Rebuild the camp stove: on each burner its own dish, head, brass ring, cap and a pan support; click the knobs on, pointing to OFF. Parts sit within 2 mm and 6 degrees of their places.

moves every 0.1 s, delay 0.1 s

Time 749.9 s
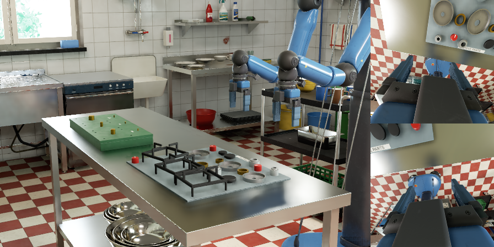C513 R561616831500600500450500586094e626582871 L593607719500600500449500586094e658568762

hold
R500497501499500502500 L500497500
R499494502497501505500 L500494500499500501500
R498483507495502509500 L500485500498500503500
R498469514493504512500 L499475500496500506500
R499462523492507513500 L498469499494500509500
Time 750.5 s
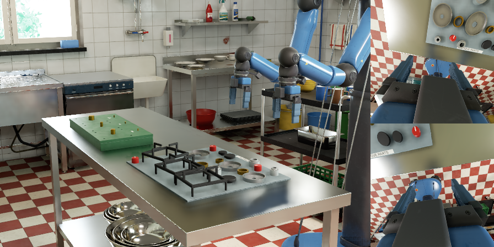C513 R560608834487599493452500588094e631584875 L593601718495600497449500586094e659568762

R500462531493509513500 L499468499493500510500
R499471536494510513500 L499473499494500509500
R498483538495511514500 L499483499496500506500
R498493539496511513500 L498493499498500503500
R499498540497511510500 L499498499
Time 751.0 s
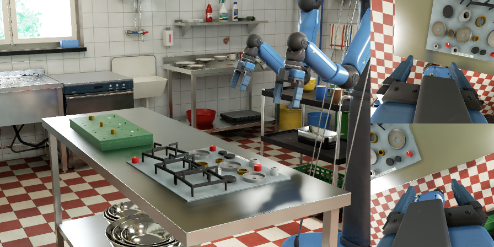C513 R560596852464592487468501595094e641586882 L592589718482598488449501586094e661570764

R500499541498511508500
R501499541499511507500
R501499537500510507500
R500499531500509507500
R500499522500506506500
